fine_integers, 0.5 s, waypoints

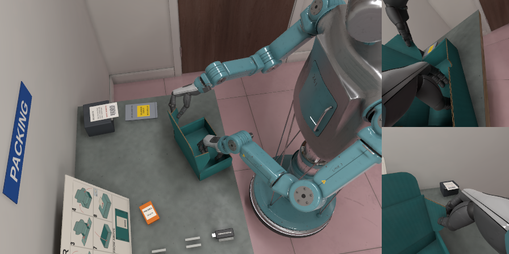R 604 -115 143, 36 56 -75, 84 -54 0, 0, tips 15 38 124, 22 52 126, 4 51 124. L 489 12 18, 9 7 -99, -68 74 -1, 40, tips 15 -20 124, 21 -74 125, 4 -75 125. Base. Camera 647 649 1211, -7 -55 -84, -99 16 -2
60363,-11485,14270,-23331,-12688,-8918,0,1522,3781,12386,2165,5159,12590,439,5114,12407,48881,1161,1828,-11020,28257,433,3952,1519,-1956,12415,2110,-7364,12496,377,-7453,12494,0,0,0

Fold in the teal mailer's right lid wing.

58322,-8546,14139,-22441,-14271,-9650,487,1547,3427,12337,2159,5772,12652,437,5587,12405,48523,1430,829,-11048,28328,747,4624,1517,-1577,12521,2210,-7964,12696,380,-7475,12500,0,11,1
